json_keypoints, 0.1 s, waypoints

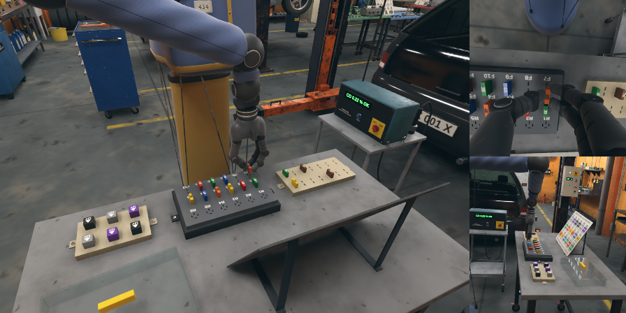R 622 -75 94, 1 7 -100, 3 100 7, 2, tips 0 -13 176, 15 12 178, -15 11 178. Base. Camera 1257 -403 620, -75 33 -57, 40 92 0
{"arm": {"points": [621.7, -82.9, 213.6, 622.0, -85.6, 93.1, 622.6, -63.6, 94.7], "thumb": [0.0, -13.3, 175.7], "index": [15.2, 11.7, 177.6], "middle": [-15.2, 10.9, 177.7]}, "base": [0.0, 0.0, 0.000]}

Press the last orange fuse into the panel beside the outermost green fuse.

{"arm": {"points": [621.2, -82.7, 205.8, 620.7, -84.9, 85.4, 620.7, -65.0, 86.7], "thumb": [0.0, 14.1, 160.6], "index": [15.2, -10.1, 166.7], "middle": [-15.2, -10.1, 167.7]}, "base": [-0.1, 0.3, 0.000]}
